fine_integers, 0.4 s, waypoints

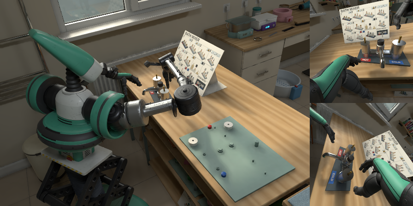R 547 -191 164, 1 -2 -100, 91 42 1, 53, tips 15 13 124, 24 81 125, 6 81 125, -10 40 66, -22 39 59. L 529 55 73, -6 -46 -89, -97 23 -5, 96, tips 15 12 123, 21 -106 124, 4 -106 125, -13 -107 122, -28 -104 102. Base. Camera -527 -834 927, 67 47 -58, 51 -85 -10
54655,-19108,16386,16784,26323,-86,5337,1510,1282,12441,2352,8112,12529,649,8126,12497,-1000,3997,6571,-2155,3861,5926,52933,5458,7301,16995,-21751,4738,9600,1508,1198,12309,2108,-10569,12422,399,-10623,12529,-1252,-10686,12156,-2813,-10442,10219,0,0,0

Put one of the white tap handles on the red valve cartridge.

53187,-29050,14858,16314,26736,-49,4239,1596,2256,12346,2376,7485,12532,647,7586,12427,-1000,4021,6434,-2139,3881,5808,52912,5396,7306,17001,-21762,4727,9600,1508,1198,12309,2108,-10568,12423,399,-10623,12529,-1252,-10686,12156,-2813,-10442,10219,2,-2,0
